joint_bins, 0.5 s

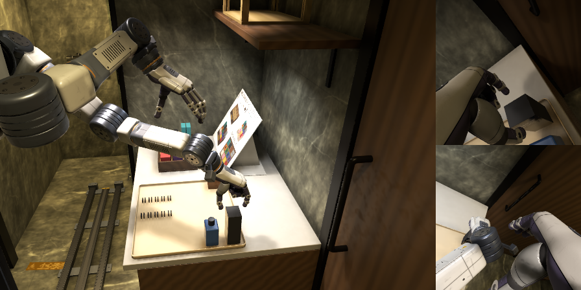R joints 92 4 -79 84 -126 93 -104, 587 91 447, 0 0 -100, 100 0 0, 96, tips 15 -12 123, 21 106 124, 4 106 125, -13 107 122, -28 104 102. L joints 49 1 -34 47 1 -62 44, 739 110 146, 0 0 -100, -97 -25 0, 40, tips 15 -9 124, 15 -85 125, 7 -44 74, -10 -40 66, -21 -39 59. Torso joints 906. Base. Camera 743 -685 772, -6 88 -47, 100 8 1

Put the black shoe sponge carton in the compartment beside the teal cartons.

128 128 128 128 128 128 128 255 128 128 128 128 128 128 128 128 128 128 128 128 128 128 128 130 125 128 112 127 141 129 87 128 125 128 128 131 128 128 128 128 128 128 128 128 128 128 128 128 128 128
